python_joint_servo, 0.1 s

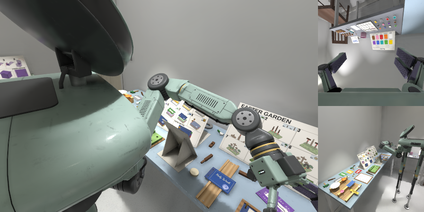R joints -39 117 72 126 18 32 -137, 438 -390 1107, -34 -83 -43, 93 -36 -6, 120. Torso joints 619. Base. Camera 117 -322 1439, 53 71 -46, 81 -59 2
arm.servo_j([-0.686, 2.039, 1.257, 2.192, 0.306, 0.558, -2.398])
arm.gripper.move(0.120)
torso.move(0.619)
base.move(0.000, 0.000, 0.000)

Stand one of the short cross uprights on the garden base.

arm.servo_j([-0.748, 2.041, 1.270, 2.213, 0.062, 0.259, -2.410])
torso.move(0.618)
